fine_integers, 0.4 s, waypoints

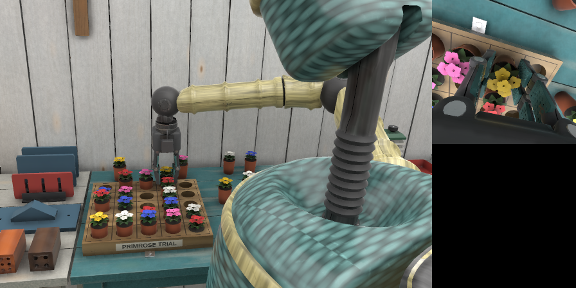R 786 -185 921, 0 0 -100, -43 -90 0, 38. Base. Camera -198 382 1475, 74 -56 -37, -59 -81 5
78624,-18530,92107,30619,-6975,34,3778,0,0,0

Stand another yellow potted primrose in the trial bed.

78624,-18530,91507,30605,-6968,27,3503,33,0,-1
